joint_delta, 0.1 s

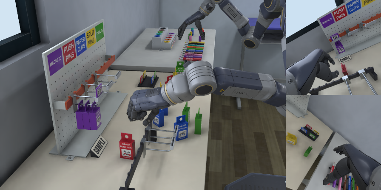R joints 65 46 -50 113 42 -98 10, 461 -323 983, 0 0 -100, 100 0 0, 96, tips 15 -12 123, 21 106 124, 4 106 125, -13 107 122, -28 104 102. L joints 79 56 -53 69 79 -61 -27, 538 530 950, 31 -21 -93, -95 -8 -30, 13, tips 14 -27 125, 15 -67 126, 7 -43 74, -10 -40 66, -21 -39 59. Torso joints 568. Base. Camera 335 1330 1388, 21 -89 -40, -98 -22 -3

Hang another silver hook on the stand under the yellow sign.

L502467512452525498433499t500501500i500500500m500500500r500500500l501500500 B500500500
